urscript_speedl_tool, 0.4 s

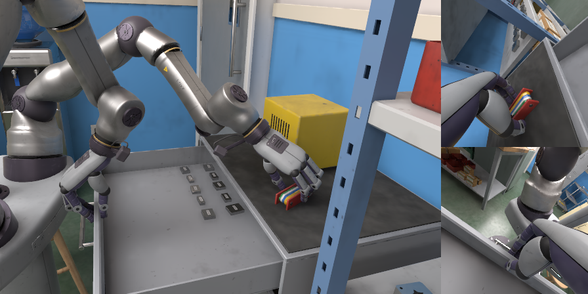R -264 456 625, 15 99 5, -93 16 -32, 7, tips 17 31 137, 23 54 137, 5 55 136, -12 54 134. L 186 402 675, 39 88 27, -71 10 70, 47, tips 17 -20 137, 25 -83 138, 5 -84 138, -15 -84 134. Camera 525, 2 41 91, 100 -4 0

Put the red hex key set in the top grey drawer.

speedl(in_tool([0.000, 0.000, 0.000, 0.00, 0.00, 0.00]), a=5) # right
rq_move(254) # right
set_thumb([0.000, 0.000, 0.000]) # right
set_index([0.002, 0.002, 0.001]) # right
set_middle([0.000, 0.000, 0.000]) # right
set_ring([0.000, -0.002, -0.001]) # right
speedl(in_tool([0.002, 0.001, 0.005, 0.00, 0.00, 0.00]), a=5) # left
rq_move(158) # left
set_thumb([0.000, -0.012, 0.000]) # left
set_index([0.000, 0.011, 0.000]) # left
set_middle([0.000, 0.012, 0.000]) # left
set_ring([0.001, 0.012, 0.000]) # left
